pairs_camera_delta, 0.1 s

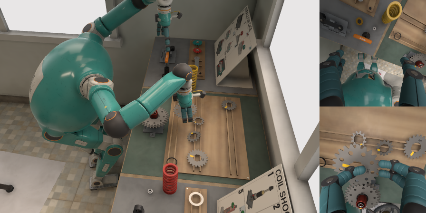R 113 40 1189, 13 69 71, 6 71 -70, 26, tips 0 -24 130, 12 20 131, -12 20 131. L 21 -314 1337, 0 72 70, 22 68 -70, 126, tips 0 75 145, 12 -74 147, -12 -74 147. Base. Camera 958, 0 -72 -70

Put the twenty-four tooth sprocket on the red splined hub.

R: position x=-24 y=-12 z=+2 rotation rx=-3.0 ry=-15.8 rz=-17.5 grip=-15 thumb thumb_x=+0 thumb_y=+4 thumb_z=-2 index index_x=+0 index_y=-3 index_z=-1 middle middle_x=+0 middle_y=-3 middle_z=-1 | L: position x=+0 y=+0 z=+0
